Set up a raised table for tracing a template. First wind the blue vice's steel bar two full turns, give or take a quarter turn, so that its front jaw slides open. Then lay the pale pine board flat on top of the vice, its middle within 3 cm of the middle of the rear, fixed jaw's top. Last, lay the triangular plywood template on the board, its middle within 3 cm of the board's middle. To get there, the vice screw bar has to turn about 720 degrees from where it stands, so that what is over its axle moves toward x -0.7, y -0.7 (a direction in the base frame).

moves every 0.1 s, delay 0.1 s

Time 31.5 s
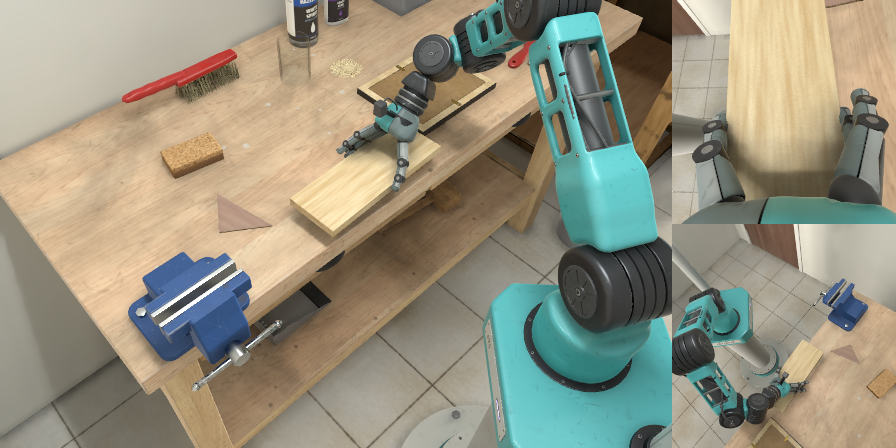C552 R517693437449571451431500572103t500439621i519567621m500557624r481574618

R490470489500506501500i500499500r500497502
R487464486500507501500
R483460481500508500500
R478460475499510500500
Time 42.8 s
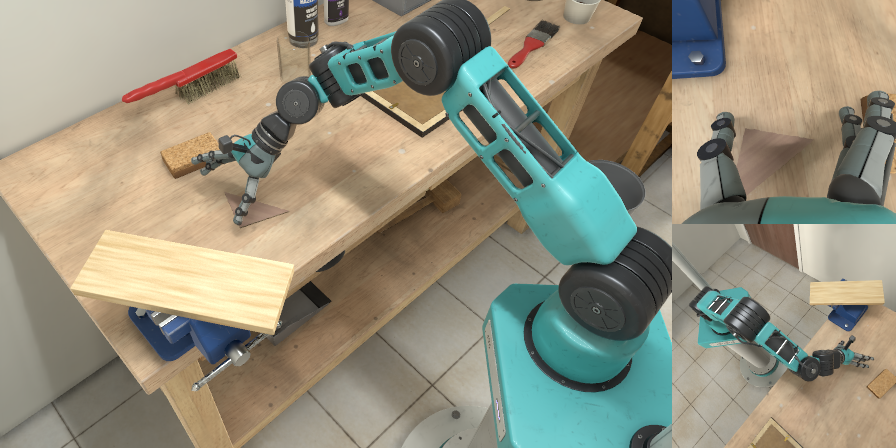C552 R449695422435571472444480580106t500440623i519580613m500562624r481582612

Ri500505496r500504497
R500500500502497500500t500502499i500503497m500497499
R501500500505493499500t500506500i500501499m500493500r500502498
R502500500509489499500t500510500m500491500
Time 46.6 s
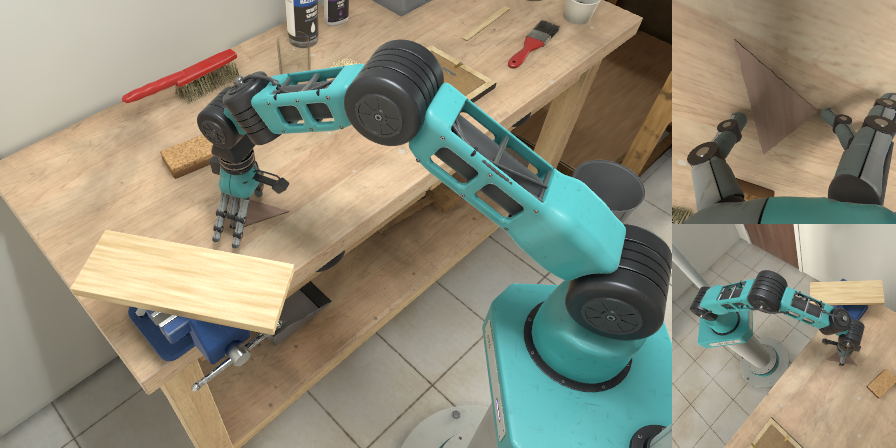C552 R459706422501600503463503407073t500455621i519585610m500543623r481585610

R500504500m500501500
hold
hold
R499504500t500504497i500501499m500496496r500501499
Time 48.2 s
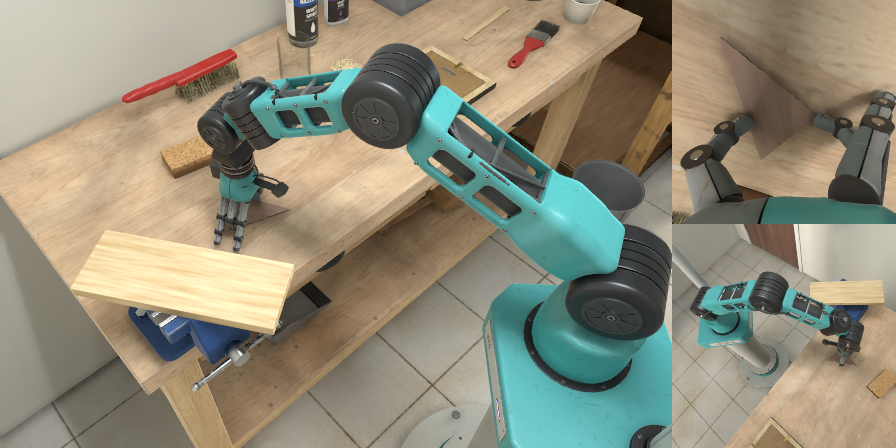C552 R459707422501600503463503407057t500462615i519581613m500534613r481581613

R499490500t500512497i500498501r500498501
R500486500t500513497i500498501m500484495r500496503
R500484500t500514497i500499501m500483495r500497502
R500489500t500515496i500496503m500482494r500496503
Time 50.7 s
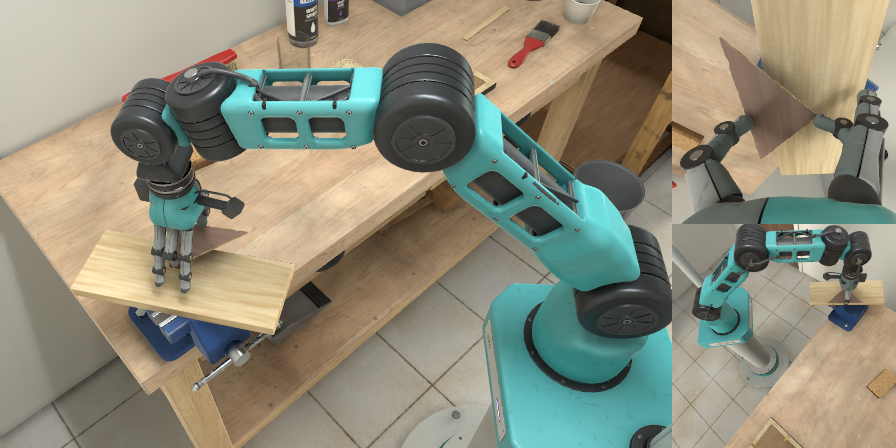C552 R448665368501600500476500403057t500462615i519572619m500534613r481570620

R497516483
R498517493
R500512498
R500507500
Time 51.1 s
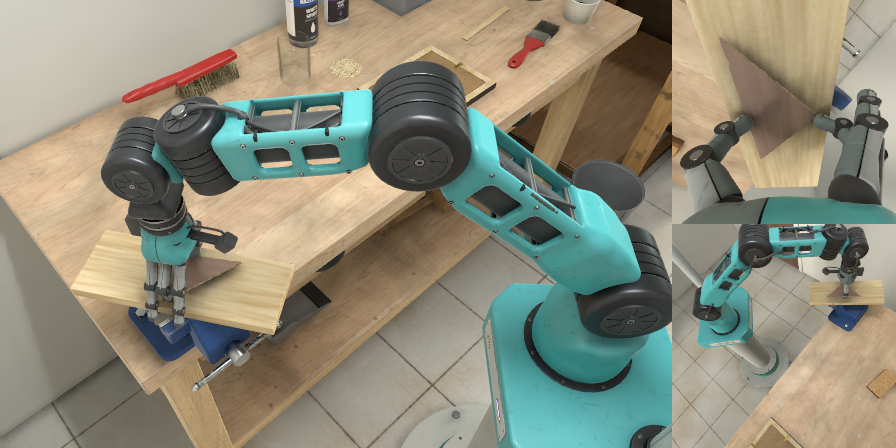C552 R446672362501600500477500403057t500462615i519572619m500534613r481570620

hold
R500503500499500500500
hold
hold
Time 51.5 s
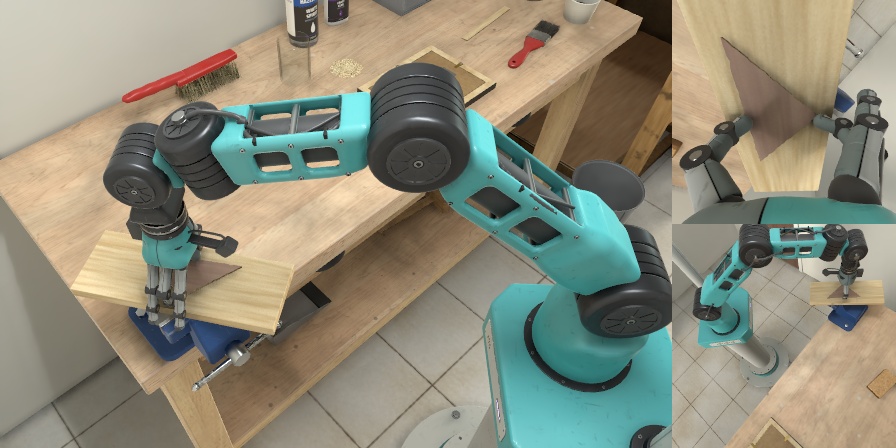C552 R446672361500600500477500403057t500462615i519572619m500534613r481570620

R500502500t500516496i500499500m500479494
R500501500t500506499m500493499
R500499501t500500501i500501500m500500501
R500498501t500499501m500501501
R500497501t500498502m500501502
R500496500t500498502i500502499m500504504r500503498
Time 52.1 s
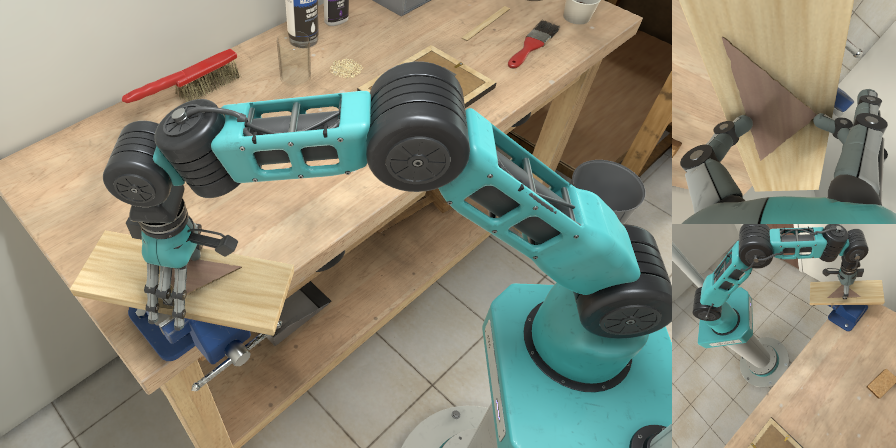C552 R446671361500600500477500403058t500462615i519573619m500534614r481570620

R500492500t500496506i500507495m500507508r500509494
R501487500t500493506m500509508r500512492
R504481499501500503500t500491504m500510505r500512492
R509477498501500506500t500489502i500509493m500510502r500508494
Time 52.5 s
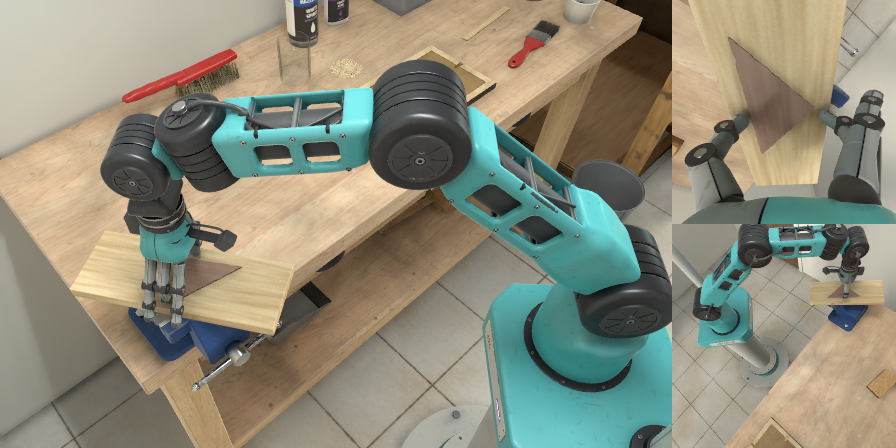C552 R446668361500600500477500403071t500457620i519576617m500542621r481577616

R516476496502500510500t500488500m500510500r500504496
R522478495503500513500t500489500m500511500r500503497
R526479494504500515500t500490500m500511500r500503497
R527479495504500516500t500493500i500502498r500502498
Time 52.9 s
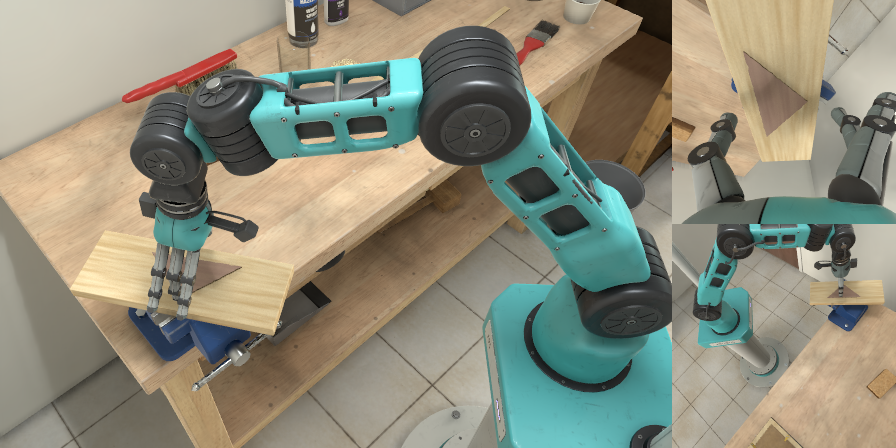C552 R452659360487599503477500403097t500443622i519584611m500555623r481583611

R525480495504500515500t500495500
R522483495503499513500t500498500
R518486496502500511500i500503498r500502498
R514489497502500509500r500504496
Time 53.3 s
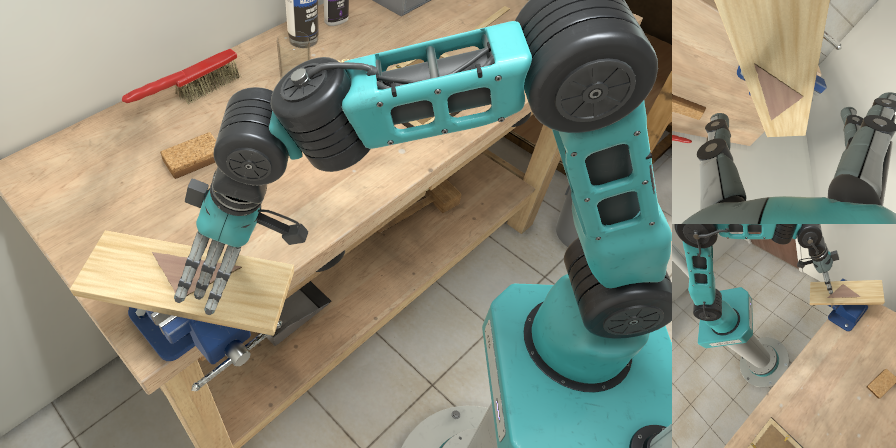C552 R463651358465593508478500403106t500436622i519584611m500563623r481582612

R507494498i500502498
R502498500
R500500500500500500500
hold
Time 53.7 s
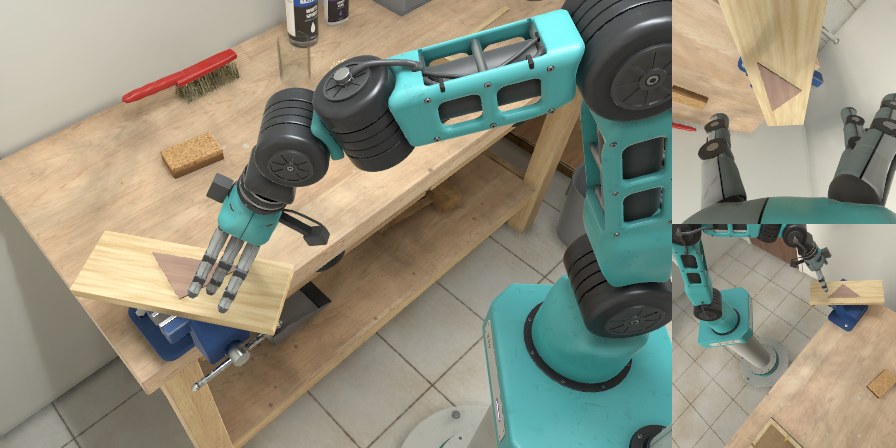C552 R466648357458590510478500403106t500436622i519586608m500562623r481582612

R500500500
hold
hold
hold
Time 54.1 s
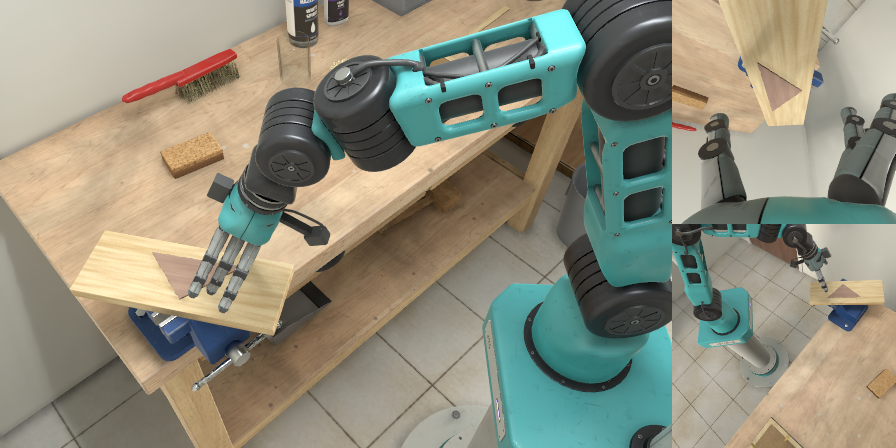C552 R466648357458590510478500403106t500436622i519586608m500562623r481582612

hold
hold
hold
hold
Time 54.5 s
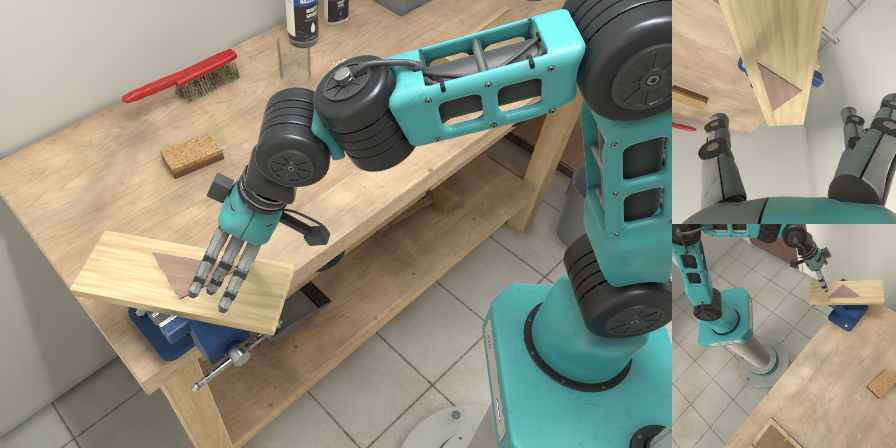C552 R466648357458590510478500403106t500436622i519586608m500562623r481582612

hold
hold
hold
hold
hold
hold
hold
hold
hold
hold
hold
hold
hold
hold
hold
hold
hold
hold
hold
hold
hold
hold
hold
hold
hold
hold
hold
Rr500502498
hold
Rr500504496
hold
hold
hold
hold
hold
hold
hold
hold
hold
hold
hold
hold
hold
Rr500502498
hold
hold
Rr500502498
hold
hold
Rr500504497
hold
hold
Rr500503497
Rr500503497
Rr500503497
hold
hold
hold
hold
hold
hold
hold
hold
hold
hold
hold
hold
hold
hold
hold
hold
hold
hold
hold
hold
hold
Rr500503497
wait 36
Rr500503497
hold
hold
hold
hold
hold
hold
hold
hold
hold
hold
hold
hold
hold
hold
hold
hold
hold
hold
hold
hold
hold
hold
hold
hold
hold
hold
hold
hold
Rr500503497
done
